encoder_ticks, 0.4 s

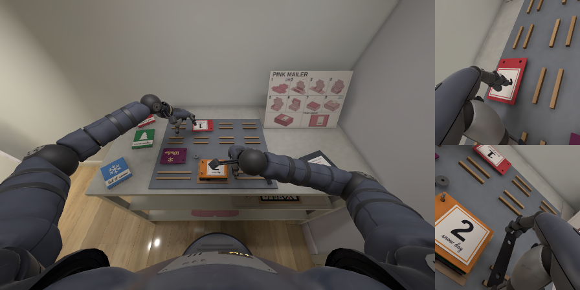R joints 46 34 -72 128 20 -95 73, 430 -68 90, 1 0 -100, 100 10 1, 86, tips 15 -3 124, 24 98 125, 6 98 125, -10 41 59, -22 40 54. L joints 64 39 -70 79 76 -51 -10, 640 160 90, 1 -1 -100, -71 71 -1, 96, tips 15 9 124, 24 -103 125, 6 -102 125, -10 -40 66, -21 -39 59. Torso joints 711. Base. Head 0 52. Camera 125 0 615, 61 0 -79, 0 -100 0
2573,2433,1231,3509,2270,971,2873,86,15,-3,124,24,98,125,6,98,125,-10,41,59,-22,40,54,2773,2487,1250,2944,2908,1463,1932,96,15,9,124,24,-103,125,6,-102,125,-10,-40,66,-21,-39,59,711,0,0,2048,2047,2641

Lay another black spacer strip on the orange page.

2599,2203,1193,3361,2218,866,2934,72,16,4,125,23,95,125,6,95,125,-10,41,59,-21,40,54,2773,2487,1250,2944,2909,1463,1932,95,15,8,124,24,-102,125,6,-102,125,-10,-40,66,-21,-39,59,711,0,0,2048,2048,2639
